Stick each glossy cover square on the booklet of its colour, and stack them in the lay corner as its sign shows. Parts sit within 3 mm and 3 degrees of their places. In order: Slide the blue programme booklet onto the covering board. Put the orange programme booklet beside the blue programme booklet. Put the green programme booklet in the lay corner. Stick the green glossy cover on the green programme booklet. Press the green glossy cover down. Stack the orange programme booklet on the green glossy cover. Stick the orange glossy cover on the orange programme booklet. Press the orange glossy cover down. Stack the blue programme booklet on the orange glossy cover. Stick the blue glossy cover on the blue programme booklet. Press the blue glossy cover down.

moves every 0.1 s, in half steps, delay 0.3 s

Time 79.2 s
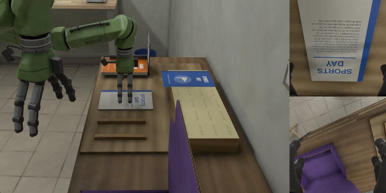C530 R445595395500600500534500594126t518426647i518574647m482574647r482426647e373557407 L482647512500600500497500600126t519589637i518411637m482411637r482589637e404591510

L498524500
L496510499
hold
hold
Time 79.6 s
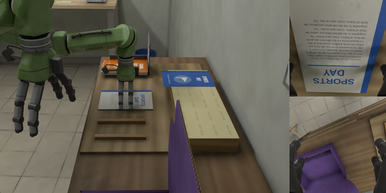C530 R445595395500600500534500594126t518426647i518574647m482574647r482426647e373557407 L482656512499600500496500600126t519589637i518411637m482411637r482589637e405593510

Lt500498502i500502502m500503502r500498502
Lt500492506i500508506m500509506r500492506
Lt500488508i500512508m500512508r500489508
Lt500487508i500513508m500512508r500487508
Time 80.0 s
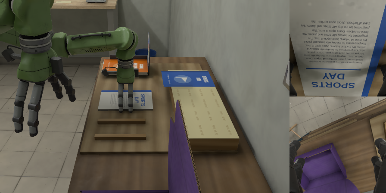C530 R445595395500600500534500594126t518426647i518574647m482574647r482426647e373557407 L482657512500600500496500600126t519589637i518411637m482411637r482589637e405594510

Lt500496502i500504502m500503501r500496502
Lt500496501i500508503m500508503r500492503
Lt500493502i500514504m500513504r500487504
Lt500490504i500516506m500516506r500484506
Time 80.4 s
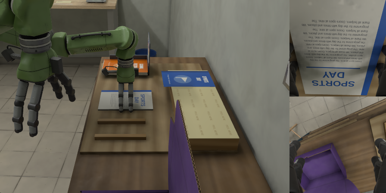C530 R445595395500600500534500594126t518426647i518574647m482574647r482426647e373557407 L482657512500600500496500600126t519581643i518418643m482418643r482582643e405594510

L496506499
hold
Lm500514505
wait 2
L496502499
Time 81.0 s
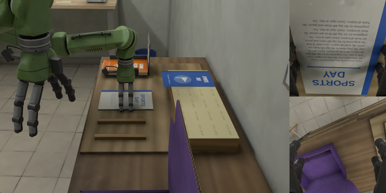C530 R445595395500600500534500594126t518426647i518574647m482574647r482426647e373557407 L482656512500600500496500600126t519581643i518421643m482420643r482580643e405594510

L496494501
L495478509
L493460519
L489446533
L484444550
L481456572
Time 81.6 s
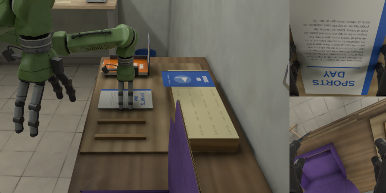C530 R445595395500600500534500594126t518426647i518574647m482574647r482426647e373557407 L482654513500600500496500600126t519580643i518421644m482421643r482580643e405593510

L480472588e497498534
L479488600
L480496602
L484498605
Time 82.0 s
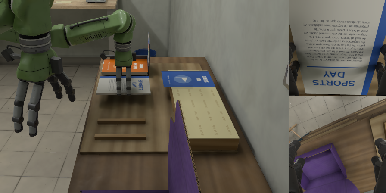C530 R445595395500600500534500594126t518426647i518574647m482574647r482426647e373557407 L479645526500600500496500600126t519580643i518421644m482421643r482580643e403590514

L487500601502502500500
L493498600
L497500597
L499498589
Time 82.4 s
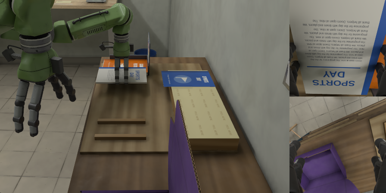C530 R445595395500600500534500594126t518426647i518574647m482574647r482426647e373557407 L476644547500600499497501600126t519580643i518421644m482421643r482580643e403591522

L498498579t500490503i500513504
L499498557
L499498534
L498496516
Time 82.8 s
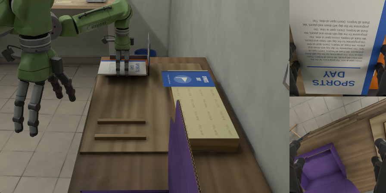C530 R445595395500600500534500594126t518426647i518574647m482574647r482426647e373557407 L476645567499600499497501600126t519580643i518421644m482421643r482580643e406588532

hold
hold
hold
L500502498
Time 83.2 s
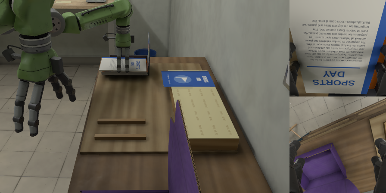C530 R445595395500600500534500594126t518426647i518574647m482574647r482426647e373557407 L476645574499600500497500600126t519580643i518421643m482421643r482580643e408586537

L502508498
L504512499
L504512499500498498500
L502510498
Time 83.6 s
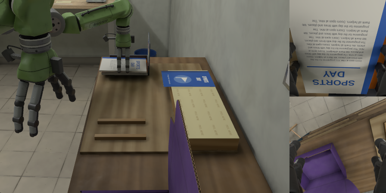C530 R445595395500600500534500594126t518426647i518574647m482574647r482426647e373557407 L476646574500600500497500600126t519580643i518421643m482421643r482580643e408586537

L502504498t500493503i500510504m500510504r500490504
Lt500498501i500503501m500503501r500497501
Lt500501500i500499500m500499500r500501500
Lt500501499i500499499m500499499r500501499
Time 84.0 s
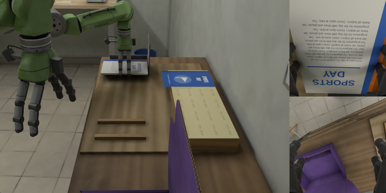C530 R445595395500600500534500594126t518426647i518574647m482574647r482426647e373557407 L478649574500600500496500600126t519580643i518421643m482420643r482580643e409587537

Lt500502499i500498499m500498499r500502499
Lt500502498i500498498m500498498r500502498
Lt500505497i500495497m500495497r500505497
hold
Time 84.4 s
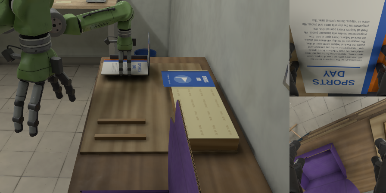C530 R445595395500600500534500594126t518426647i518574647m482574647r482426647e373557407 L478649574500600500496500600126t519582642i518419642m482419642r482582642e410587537

hold
Li500498499m500498499r500502499
L496498497502500500500m500499499r500501499
L496496497508500501500
